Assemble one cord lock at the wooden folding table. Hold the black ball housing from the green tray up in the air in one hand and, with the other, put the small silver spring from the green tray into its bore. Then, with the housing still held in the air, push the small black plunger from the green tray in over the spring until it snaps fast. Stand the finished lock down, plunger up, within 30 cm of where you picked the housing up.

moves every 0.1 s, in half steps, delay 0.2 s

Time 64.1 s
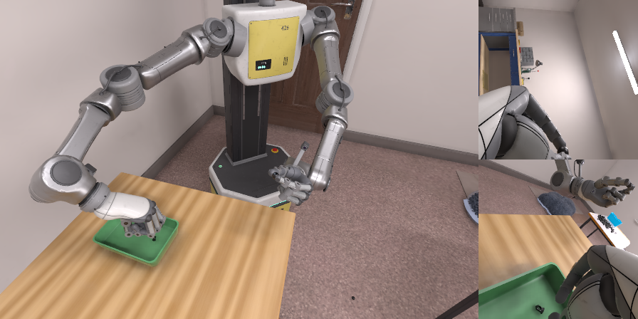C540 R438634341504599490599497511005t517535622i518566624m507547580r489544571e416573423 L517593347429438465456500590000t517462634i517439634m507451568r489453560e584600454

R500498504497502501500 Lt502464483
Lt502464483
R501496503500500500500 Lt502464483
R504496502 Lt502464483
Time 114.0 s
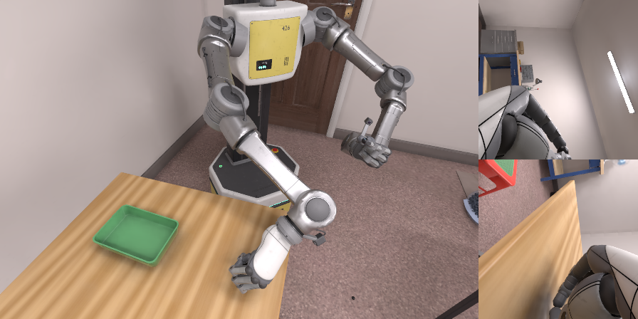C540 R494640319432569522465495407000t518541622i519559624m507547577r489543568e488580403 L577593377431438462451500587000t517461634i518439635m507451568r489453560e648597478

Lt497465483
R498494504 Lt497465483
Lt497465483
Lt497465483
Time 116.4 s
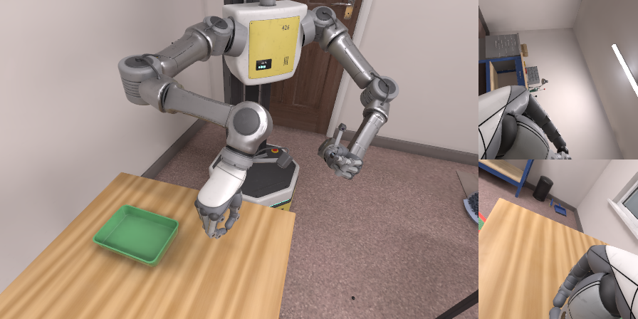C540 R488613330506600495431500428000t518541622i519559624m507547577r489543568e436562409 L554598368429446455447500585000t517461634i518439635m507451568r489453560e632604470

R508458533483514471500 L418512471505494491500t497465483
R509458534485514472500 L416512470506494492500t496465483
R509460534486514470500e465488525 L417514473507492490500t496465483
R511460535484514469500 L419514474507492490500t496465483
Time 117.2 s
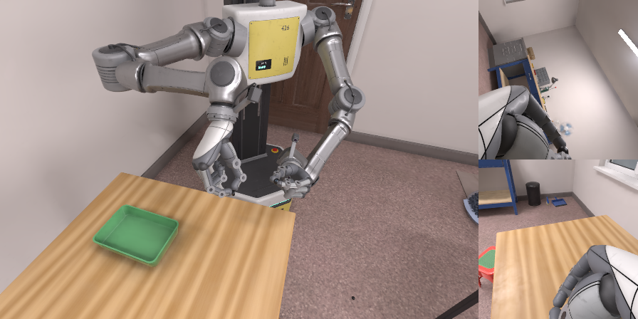C540 R493596342543584466421517442000t518541622i519559624m507547577r489543568e417558420 L518605354427459445440501580000t517461634i518439635m507451568r489453560e598607459

R513496518494504490500 L452498484t496465483e430474487
R516506513 L463496488501498498500t496465483e443482493
R515512510501500498500 L473494491t496465483
R513514509 L483494494t496465483
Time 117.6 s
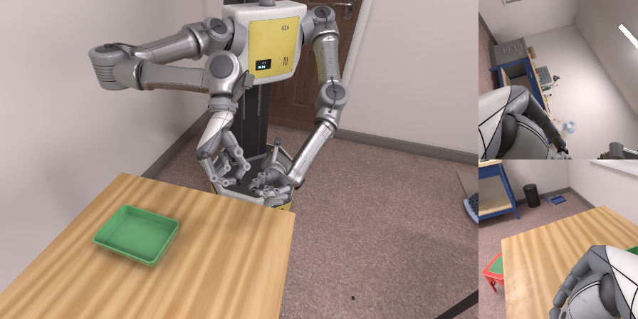C540 R495593345550576459420523444000t518541622i519559624m507547577r489543568e414558423 L505606349427461444439501579000t517461634i518439635m507451568r489453560e582602455

R510510507500500500500 L492494498t496465483
R506506505 L496496503t496465483
R504502505 Lt496465483
R504500502 Lt496465483
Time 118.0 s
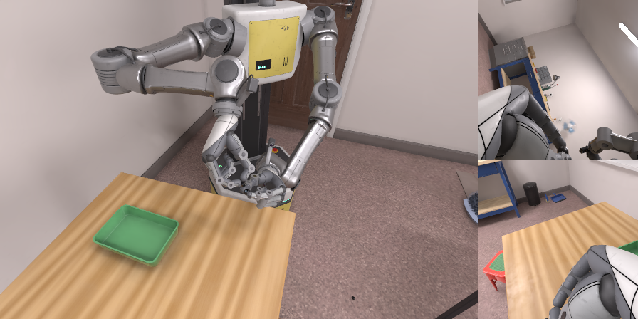C540 R498596347551576459420524445000t518541622i519559624m507547577r489543568e415560422 L502605348427462444439501579000t517461634i518439635m507451568r489453560e576601455

Lt496465483
Lt496465483
Lt496465483
L501496503t496465483
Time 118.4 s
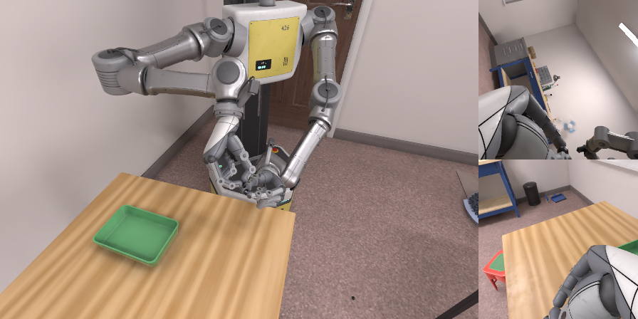C540 R498597347551576459420523445000t518541622i519559624m507547577r489543568e415561422 L502605348427462443438501579000t517461634i518439635m507451568r489453560e576601455

Lt496465483
Lt496465483
R504498502 Lt496465483
Lt496465483
Lt496465483
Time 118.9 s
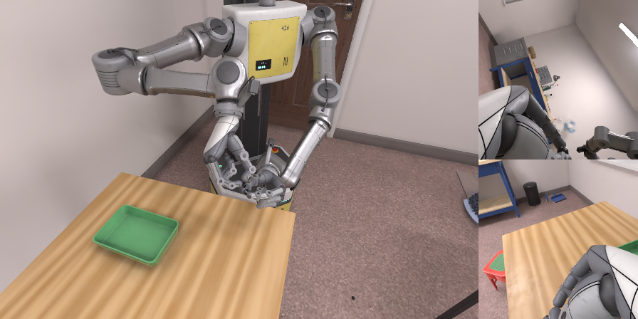C540 R498597347551576459420524445000t518541622i519559624m507547577r489543568e415561422 L502605347427462443438501579000t517461634i518439635m507451568r489453560e575601455

Lt496465483
R501496503 Lt496465483
Lt496465483
Lt496465483
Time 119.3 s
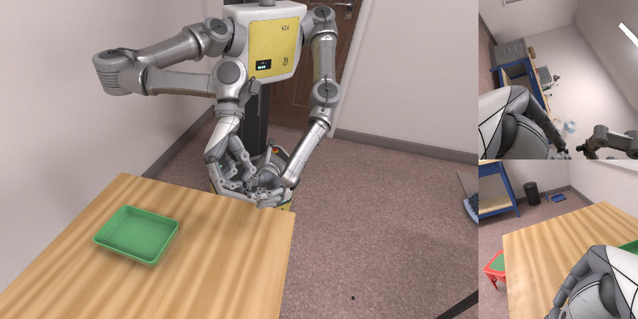C540 R498597347551576459420523445000t518541622i519559624m507547577r489543568e416561422 L502605347427462443438501579000t517461634i518439635m507451568r489453560e575601455

R500498504 Lt496465483
R497498510 Lt496465483
R495496518 Lt496465483
R493496523 Lt496465483
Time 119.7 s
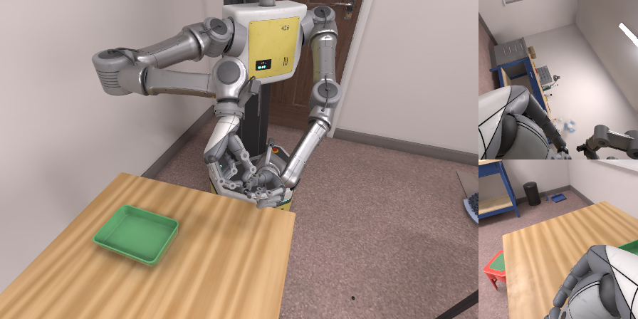C540 R498597347551576459420523445000t518541622i519559624m507547577r489543568e415561422 L502605347427462443438501579000t517461634i518439635m507451568r489453560e575601455

R493496523 Lt496465483
R494498517 Lt496465483
R499498511 Lt496465483
Lt496465483
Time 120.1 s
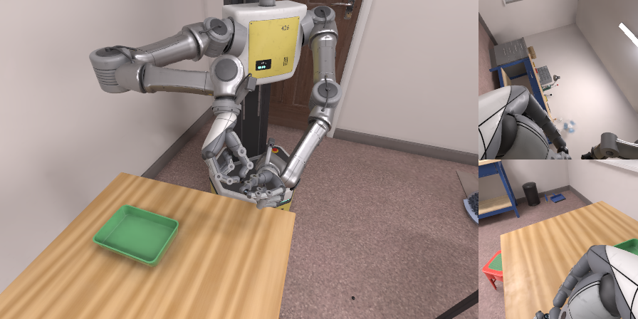C540 R497596350551576459420523445000t518541622i519559624m507547577r489543568e413560424 L502605348427462443438501579000t517461634i518439635m507451568r489453560e575601455

R501498503 Lt496465483
Lt496465483
Lt496465483
Lt496465483
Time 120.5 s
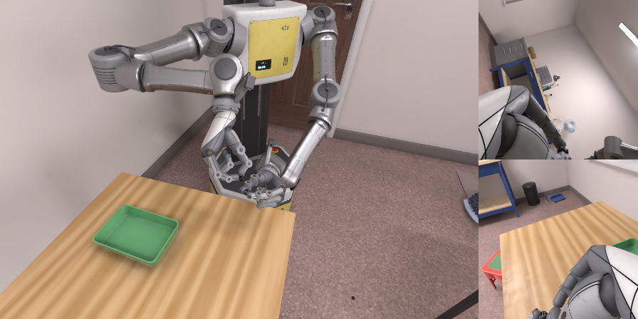C540 R496596351551576459420523445000t518541622i519559624m507547577r489543568e412560424 L502605347427462443438501579000t517461634i518439635m507451568r489453560e575600455

R502498501 Lt496465483
R503498499 Lt496465483
R504498493 Lt496465483
R506498488 Lt496465483
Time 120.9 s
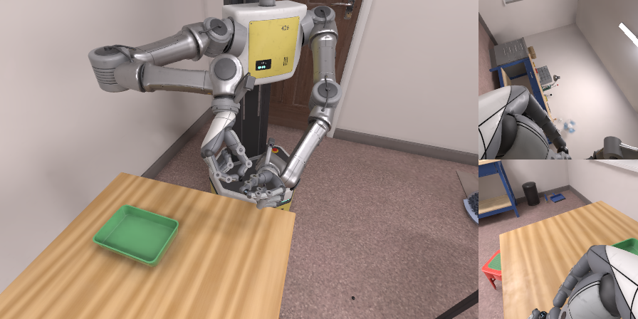C540 R496597351551576459420524445000t518541622i519559624m507547577r489543568e412560424 L502605347427462443438501579000t517461634i518439635m507451568r489453560e575601455

R509500487 Lt496465483
R509502487 Lt496465483
R508502488 Lt496465483
R505502494 Lt496465483
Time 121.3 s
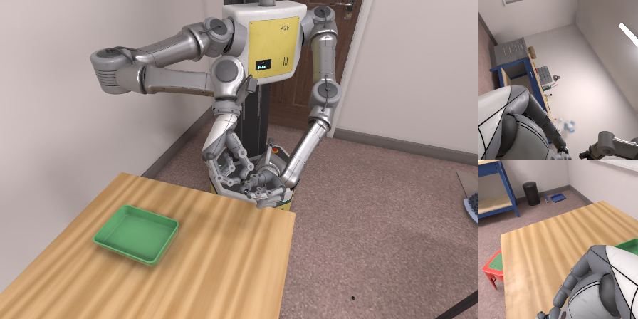C540 R497597349551576460420524445000t518541622i519559624m507547577r489543568e414561423 L502605347427462443438501579000t517461634i518439635m507451568r489453560e575601455

R504504500 Lt496465483
R504504502 Lt496465483
Lt496465483
Lt496465483
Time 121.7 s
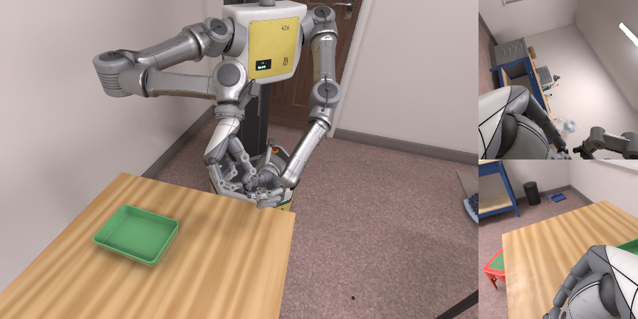C540 R499598347551576459420523445000t518541622i519559624m507547577r489543568e416562422 L502605347427462443438501579000t517461634i518439635m507451568r489453560e575601455

Lt496465483
Lt496465483
Lt496465483
Lt496465483
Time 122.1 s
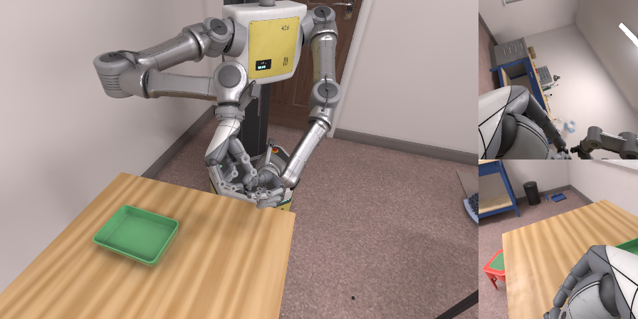C540 R499599347551576459420524445000t518541622i519559624m507547577r489543568e416563422 L502605347427462443438501579000t517461634i518439635m507451568r489453560e575601455

R504500502 Lt496465483
Lt496465483
R503502504 Lt496465483
Lt496465483
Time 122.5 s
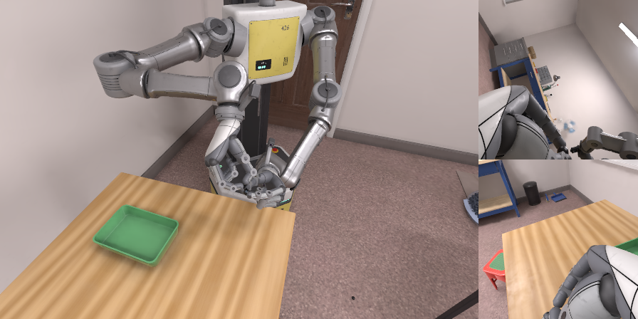C540 R499599347551576459420524445000t518541622i519559624m507547577r489543568e416563421 L502605347427462443438501579000t517461634i518439635m507451568r489453560e575601455

R501500503 Lt496465483
R501500503 Lt496465483
R503500504 Lt496465483
R503500504 Lt496465483
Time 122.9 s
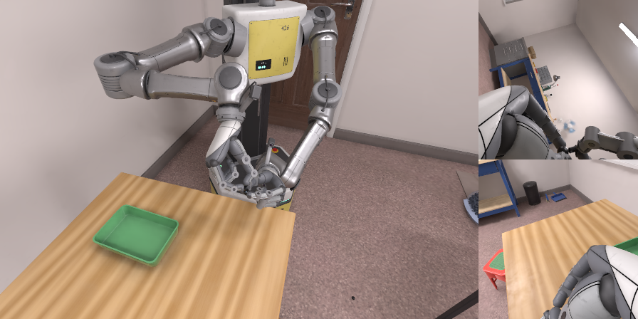C540 R499599347551576459420524445000t518541622i519559624m507547577r489543568e416563421 L502605347427462443438501579000t517461634i518439635m507451568r489453560e575601455

Lt496465483
Lt496465483
Lt496465483
Lt496465483
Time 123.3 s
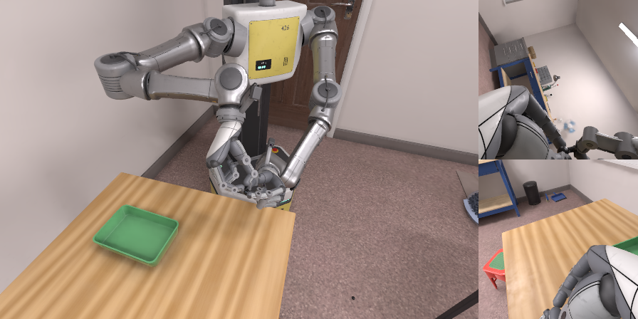C540 R499600347551576459420523445000t518541622i519559624m507547577r489543568e416564421 L502605347427462443438501579000t517461634i518439635m507451568r489453560e575601455

Lt496465483
Lt496465483
Lt496465483
Lt496465483
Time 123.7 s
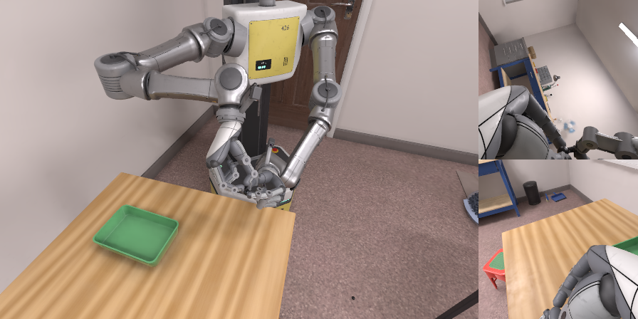C540 R499600347551576459420524445000t518541622i519559624m507547577r489543568e416564421 L502605347427462443438501579000t517461634i518439635m507451568r489453560e575601455

Lt496465483
Lt496465483
Lt496465483
Lt496465483
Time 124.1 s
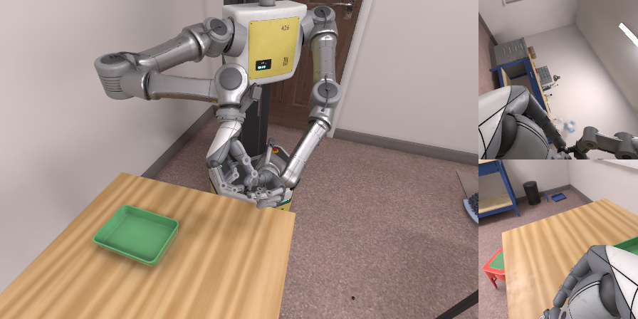C540 R499600347551576459420524445000t518541622i519559624m507547577r489543568e416564421 L502605347427462443438501579000t517461634i518439635m507451568r489453560e575601455

Lt496465483
R501498503 Lt496465483
Lt496465483
R501500503 Lt496465483
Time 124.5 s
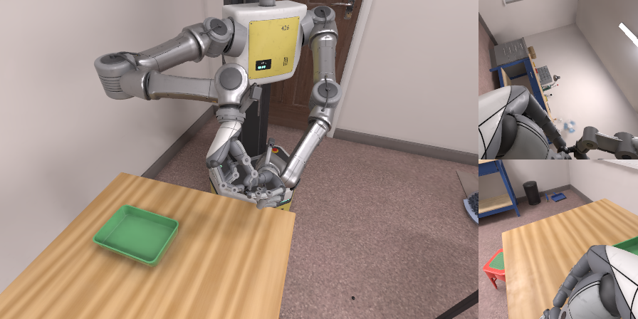C540 R499600347551576459420524445000t518541622i519559624m507547577r489543568e416564421 L502605347427462443438501579000t517461634i518439635m507451568r489453560e575601455

Rm500500499 Lt496465483
R501498503i500498499 Lt496465483
Lt496465483
Lt496465483
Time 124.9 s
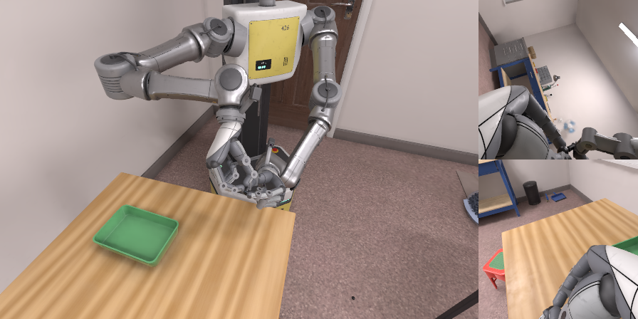C540 R499600347551576459420523445000t518543622i519558624m507547577r489543568e416564421 L502605347427462443438501579000t517461634i518439635m507451568r489453560e575601455

Lt496465483
R501496503 Lt496465483
R498494504 Lt496465483
Lt496465483
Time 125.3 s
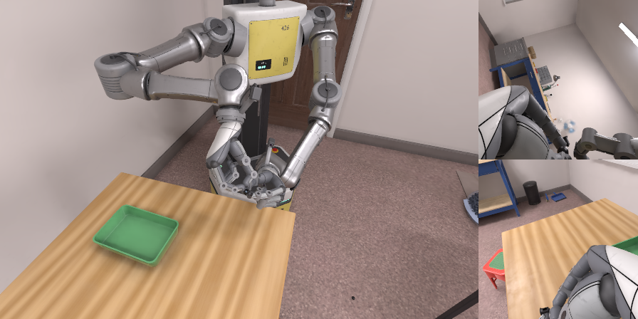C540 R499600347551576459420524445000t518543622i519558623m507547576r489543568e416564421 L502605347427462443438501579000t517461634i518439635m507451568r489453560e575601455

R501496503 Lt496465483
R501498503 Lt496465483
Lt496465483
Lt496465483
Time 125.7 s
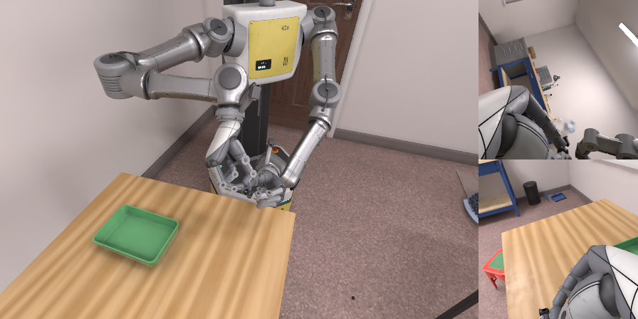C540 R499600347551576459420524445000t518543622i519558623m507547576r489543568e416564422 L502605348427462443438501579000t517461634i518439635m507451568r489453560e575601455

R501494503 Lt495465483
R499492502 Lt495465483
R496488503 Lt495465483
R496484503 Lt495465483
